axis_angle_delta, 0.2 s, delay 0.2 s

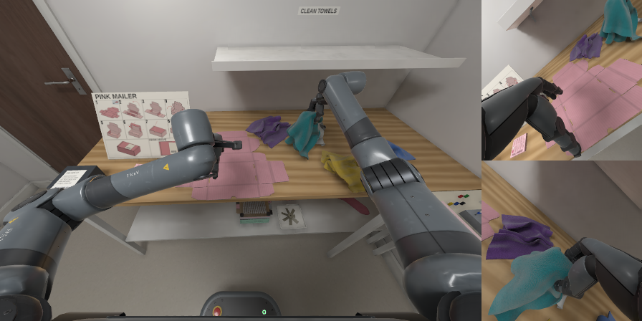R 784 -333 164, 0 0 -100, 100 10 0, 16, tips 13 28 123, 25 59 124, 6 61 124, -14 58 122. L 499 78 182, 0 0 -100, -100 0 0, 96, tips 17 13 122, 29 -106 123, 6 -107 125, -18 -107 121. Base. Head 0 46. Camera 131 0 563, 70 0 -72, 0 -100 0

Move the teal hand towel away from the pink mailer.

right position: 0.2 -0.7 -5.6; rotation: -0.24 -0.40 -0.88 0.3; gripper: 0.1; thumb: 0.6 1.5 -0.4; index: -0.1 -0.8 -0.3; middle: 0.0 -0.5 -0.2; ring: 0.0 -0.3 -0.1
left position: 0.0 0.0 0.0
base: 0.0 0.0 0.0
head: -0.1 0.0
